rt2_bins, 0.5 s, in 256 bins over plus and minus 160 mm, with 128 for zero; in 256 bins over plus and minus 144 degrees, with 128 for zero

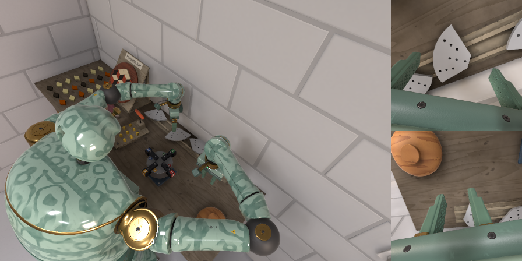R 408 -264 199, 0 1 -100, 1 100 1, 34. L 607 92 126, -1 1 -100, 70 72 0, 106. Base. Camera -29 -420 992, 58 33 -75, 59 -80 10

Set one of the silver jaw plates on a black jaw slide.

0 128 124 123 128 128 128 176 141 112 76 128 128 129 9 128 128 128
